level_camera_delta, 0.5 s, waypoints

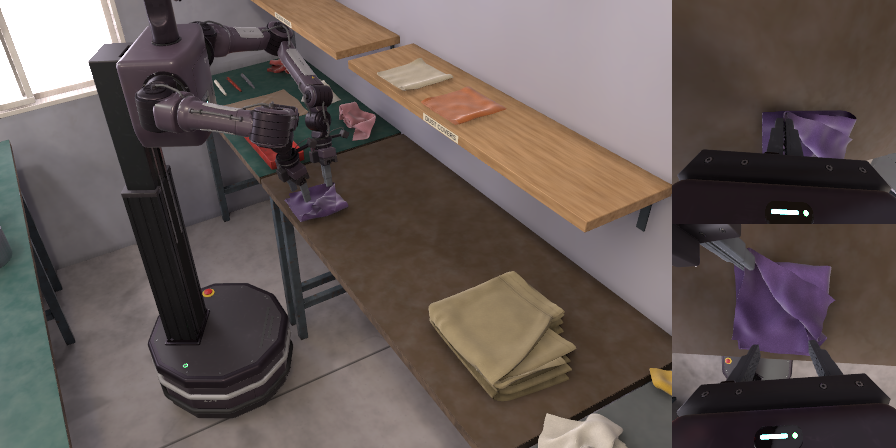R -186 1102 1666, 16 98 11, 58 0 -82, 70. L -103 1147 1787, 9 95 -30, 41 -31 -86, 2. Base. Camera 1176, -4 59 80, 100 7 0

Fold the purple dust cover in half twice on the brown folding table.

R549493475501487512486 L500500500500500500498 B500500500
